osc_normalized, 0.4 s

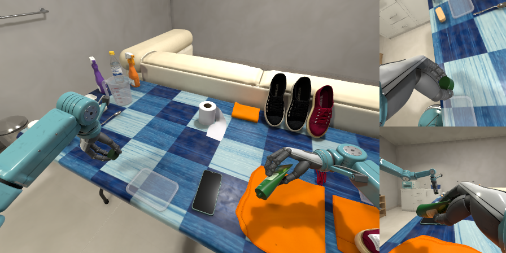R 352 -354 880, -13 84 -53, 73 44 52, 19, tips 15 25 125, 22 60 126, 4 59 125. L 615 103 862, -4 -49 -87, -30 -83 48, 33, tips 15 -20 124, 21 -68 126, 4 -67 126. Head -19 41. Camera 167 -28 1321, 71 -25 -66, -33 -95 0

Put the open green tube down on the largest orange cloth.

[-0.198, -0.189, -0.235, -0.091, 0.438, -0.032, 0.91, 0.000, 0.000, 0.000, 0.000, 0.000, 0.000, 0.000, 0.000, 0.000, 0.075, 0.066, -0.215, 0.397, -0.055, -0.130, 0.63, 0.000, 0.000, 0.000, 0.000, 0.000, 0.000, 0.000, 0.000, 0.000, 0.000, 0.000]
